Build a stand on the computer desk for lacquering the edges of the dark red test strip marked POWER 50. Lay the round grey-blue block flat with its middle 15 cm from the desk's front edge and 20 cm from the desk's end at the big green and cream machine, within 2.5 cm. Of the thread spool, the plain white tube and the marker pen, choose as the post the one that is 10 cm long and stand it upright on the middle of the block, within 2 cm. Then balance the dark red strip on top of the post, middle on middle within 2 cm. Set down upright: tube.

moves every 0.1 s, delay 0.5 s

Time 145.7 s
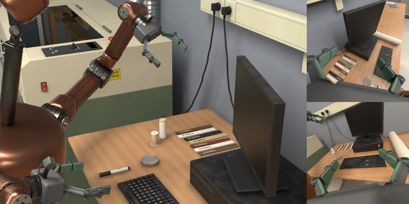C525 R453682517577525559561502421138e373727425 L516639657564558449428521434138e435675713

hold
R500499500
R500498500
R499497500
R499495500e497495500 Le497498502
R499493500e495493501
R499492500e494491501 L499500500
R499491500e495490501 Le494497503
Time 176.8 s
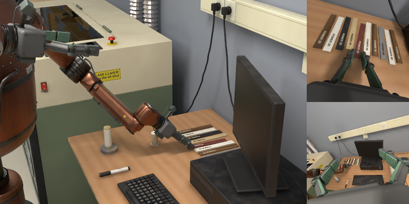C525 R453582517577525559561502421138e355621431 L533746675568570523531500405026e415657685

L442455496
L440456496
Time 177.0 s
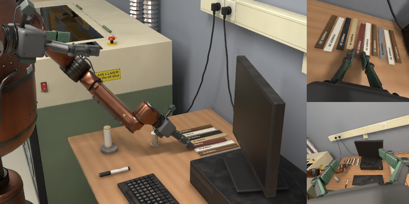C525 R454582517577525559561502421138e355621431 L532742675568570523532500405026e414655688

L438458495500499500500e460476534
L436461495e459477529
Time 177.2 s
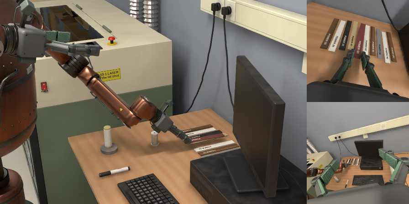C525 R453582517577525559561502421138e355621431 L526735675568570523532500405026e409651695

L434465495e458479525
L432470496
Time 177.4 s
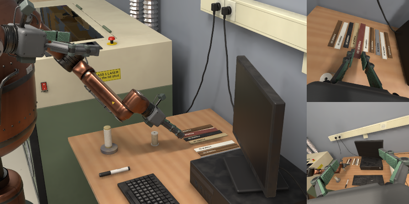C525 R453582517577525559561502421138e355621431 L517728674568570523532500405026e403647702

L430477496500499500500
L428482496
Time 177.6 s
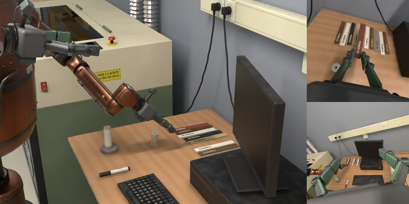C525 R453582517577525559561502421138e355621431 L507721673568570522532500405026e397643708

L427488495
L426493495500499500500
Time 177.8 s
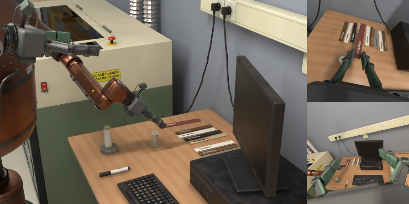C525 R453582517577525559561502421138e355621431 L497715672567570523532500405026e390639712

L425497495
L425499495
